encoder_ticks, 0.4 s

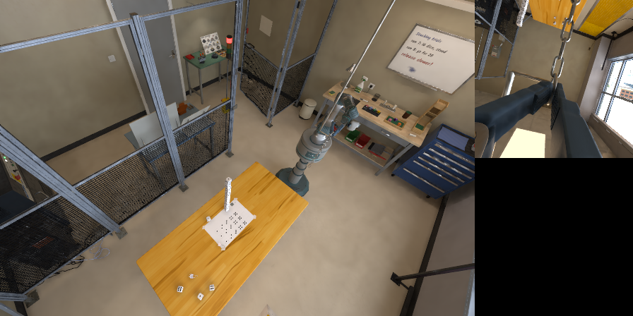R joints 2 0 77 -45 39 44, 637 -131 972, 84 -47 -26, 48 88 -1, 5. Torso joints 381. Base. Camera 1782 -597 1926, -60 -10 -79, -26 96 8
2071,2047,2921,1541,2490,2553,5,381,0,0,2048

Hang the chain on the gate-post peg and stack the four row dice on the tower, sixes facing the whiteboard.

1993,2020,2945,1466,2545,2628,0,381,0,0,2048
